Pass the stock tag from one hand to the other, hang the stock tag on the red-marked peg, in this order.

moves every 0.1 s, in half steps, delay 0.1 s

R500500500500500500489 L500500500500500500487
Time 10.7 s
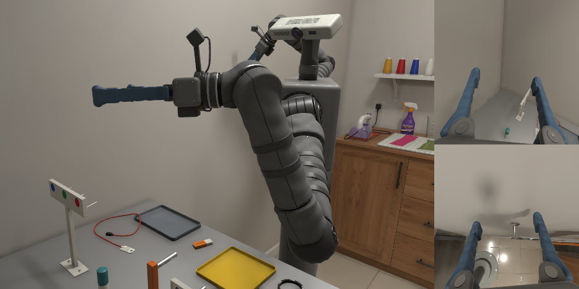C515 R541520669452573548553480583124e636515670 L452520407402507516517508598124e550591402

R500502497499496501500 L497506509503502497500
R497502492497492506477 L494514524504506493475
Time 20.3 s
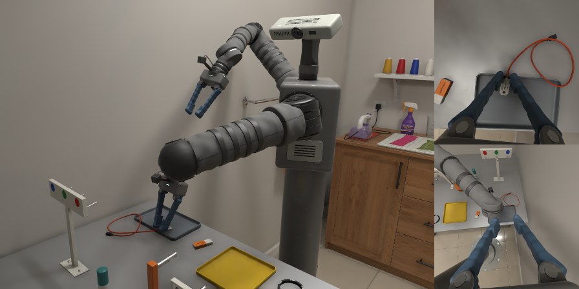C515 R481554544451578461425485565033e543481645 L456643501471592473431500572017e480562438

hold
hold
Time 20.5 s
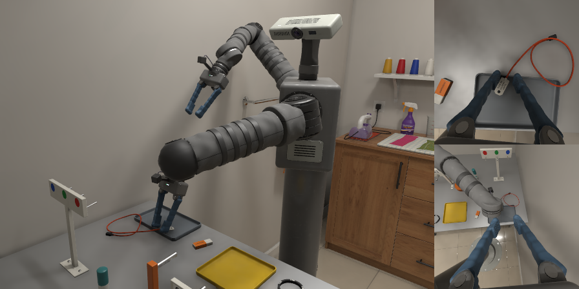C515 R481554544451578461425485565033e543481645 L456643501471592473431500572031e480562438

hold
L501492499500500500503
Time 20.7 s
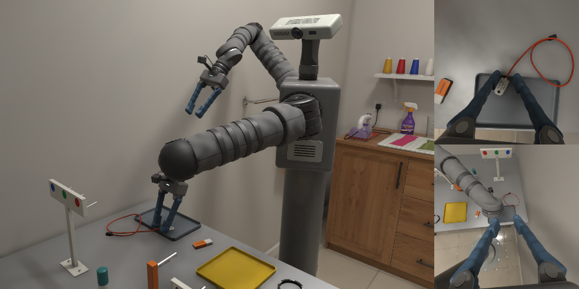C515 R482554544451578461425485565033e543481645 L456643501471592473431500572031e480562438

R500502500 L500478497501500499508e498476496
R498512493499502499500 L495456490506496500500e501452482
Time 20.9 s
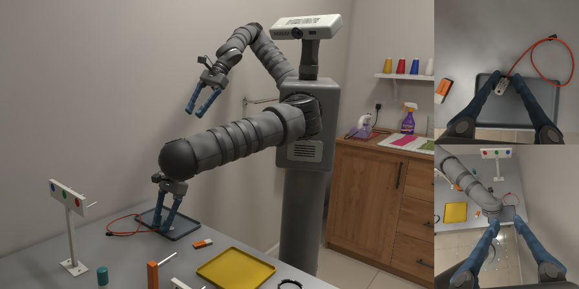C515 R481554544451578461425485565033e543481645 L456643501471592473431500572031e480562438

R495528485500504497500 L489436482511492500509e510442463
R489554468498508496500 L483422468518486501500e532448434
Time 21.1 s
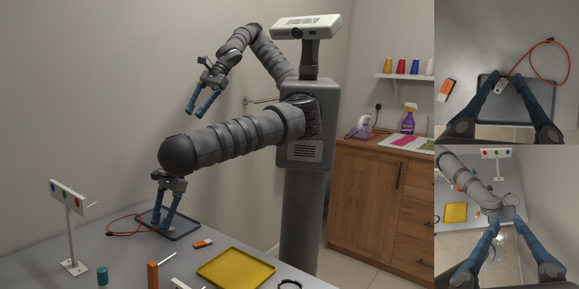C515 R481555544451578461426486565033e543481644 L455639500472592474430498572040e479559437

R483576457500512494500 L477414454527480500500e552458412
R480596446498514493500 L474408446531476502500
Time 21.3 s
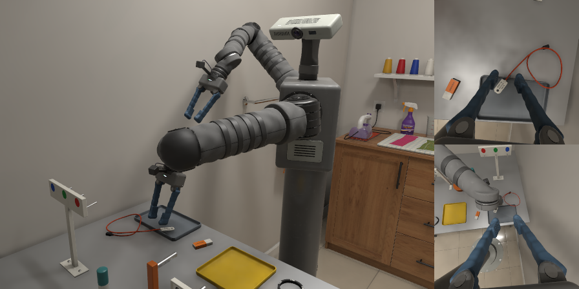C515 R480559541451578462427487567033e540481642 L454632497472594478427494568040e481554432

R478606441498516493500 L470406442534472502500
R479610440497516492500 L470404442535472500500
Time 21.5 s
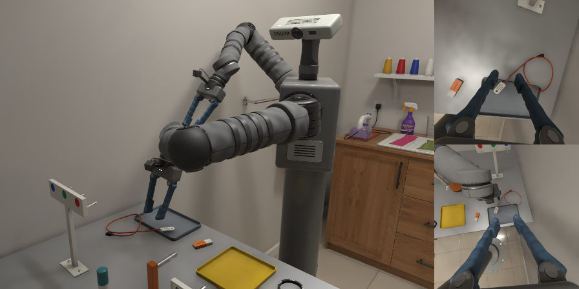C515 R479568537451579464430489570033e534481635 L452625493473595485423488562040e487551424

R478612439497516492500 L468406440535472500500
R479612437497516492500e418558410 L470406439535472500500
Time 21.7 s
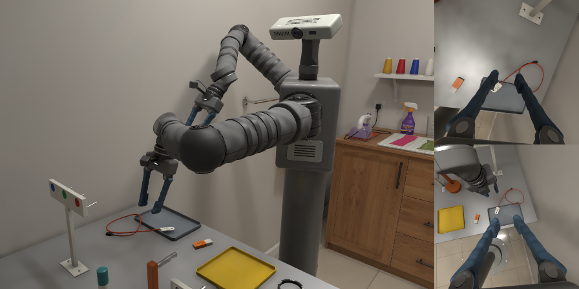C515 R477577532451580466433491574033e527484628 L449617488474596493418482554040e493548416

R478612436497516494500e422564408 L468406440534472502500
R479612437497518494500e429572409 L470406442534474502500
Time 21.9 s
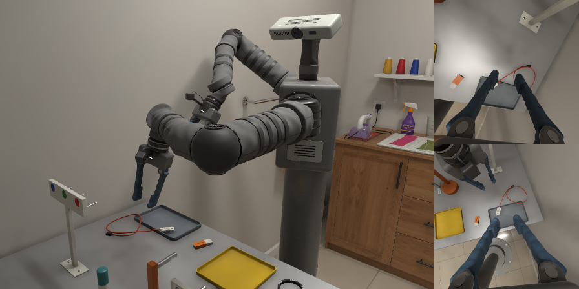C515 R475586526452581467436493577033e520489621 L447609483474597500414477545040e500547410

R478612439497518494500e433580413 L471412446533476503500
R478612439497516492500e440586414 L479428455527480500500
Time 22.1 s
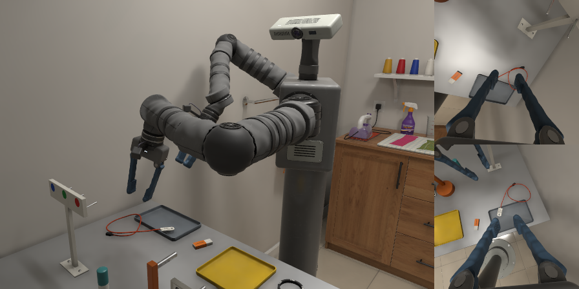C515 R473596521452582469440495580033e514495613 L444601478473596508411472536040e506545405

R478612439497516492500e448590418 L483448468518484501500
R474612440497516492500e456592421 L489470482511492500500
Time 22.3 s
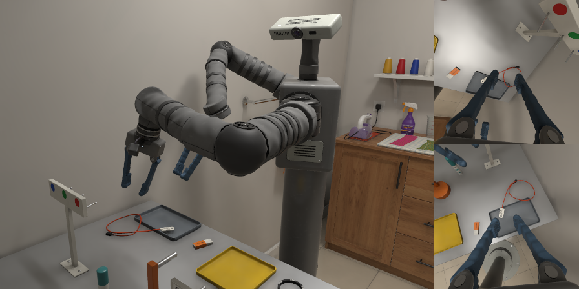C515 R471605516453583471444497583033e508502606 L443595474472595514409470528040e512544401

R470612444498516493500
R463608452497516494500
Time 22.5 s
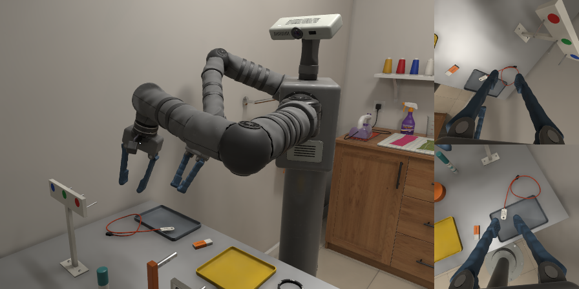C515 R469614511454584472448499585033e504509599 L442593473472595516408469525040e514543400

R459600462497514494500e470612461
R464578474498510496500e480596481 L500500500
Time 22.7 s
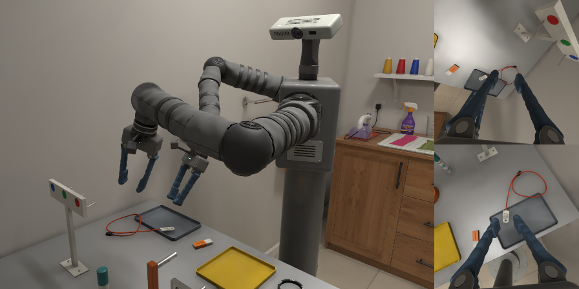C515 R466623507454585474451500587033e502517593 L442593473472595516408469525040e514543400

R473556485500508497500
R483532492
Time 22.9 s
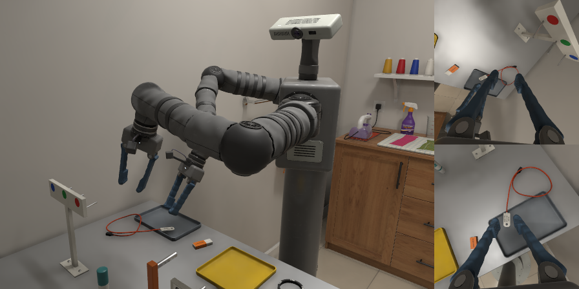C515 R463630505455586475454501589033e500526590 L442593473472595516408469525040e514543400

R490516496
R496508499
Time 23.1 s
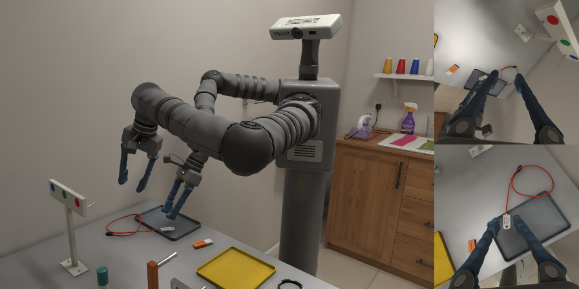C515 R462632504455586476455501589033e499530589 L442593473472595516408469525040e514543400

hold
R500502500
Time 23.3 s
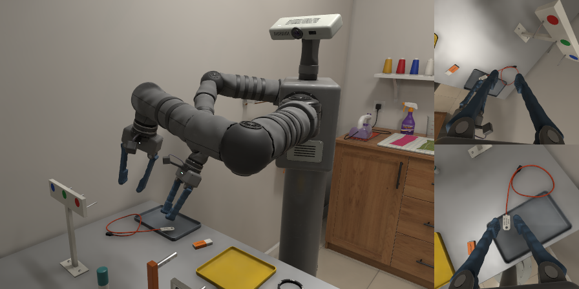C515 R462633504454586476455501589033e499531589 L442593473472595516408469525040e514543400

hold
hold
R494508497499500499497
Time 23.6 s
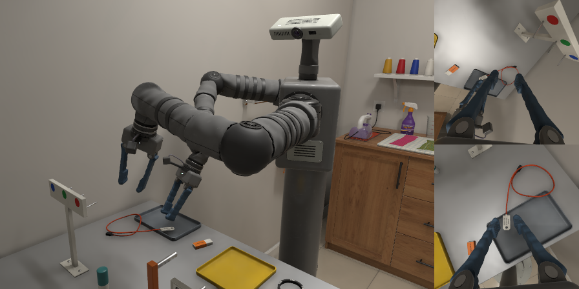C515 R462633504454586476455501589033e499531589 L442593473472595516408469525040e514543400

R491520495499500499496e497530503
R485534489498502496500e496546499
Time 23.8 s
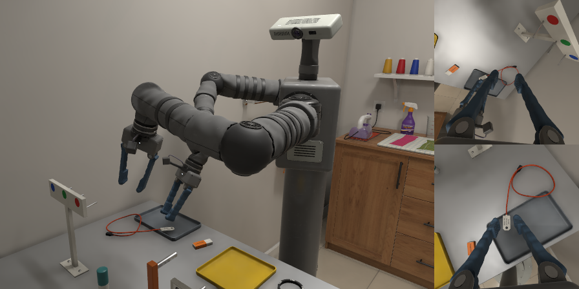C515 R461634504455586476455502589033e499531589 L442593473472595516408469525040e514543400

R480544487e496560496
R480544487e497562494
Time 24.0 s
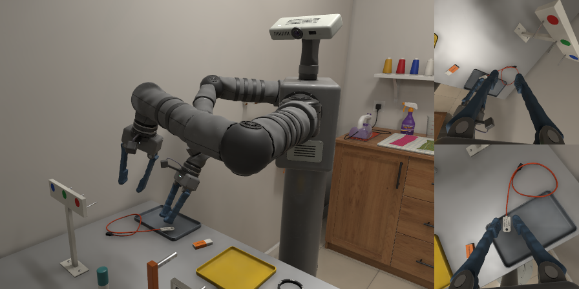C515 R460637503456586476456503590029e498535589 L442593473472595516408469525040e514543400

R483540489e497556497
R487528493499500499500
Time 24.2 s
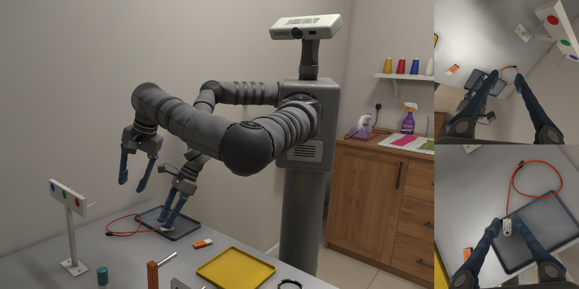C515 R458640502456587476456503590029e498540588 L442593473472595516408469525040e514543400

R491520495
hold
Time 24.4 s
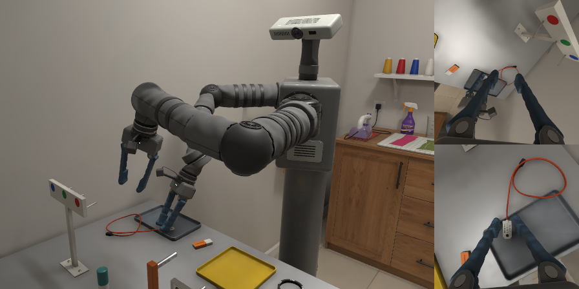C515 R457643501457587475456503590029e498544588 L442593473472595516408469525040e514543400

hold
hold
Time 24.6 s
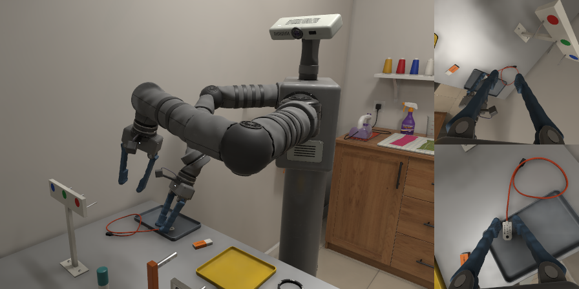C515 R457643501457587475456504590029e498545588 L442593473472595516408469525040e514543400

R500504500500500500471
hold
hold
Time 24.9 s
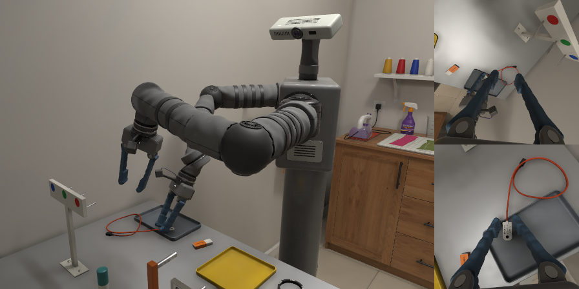C515 R457643501457587475456504590029e498545589 L442593473472595516408469525040e514543400

hold
hold
hold
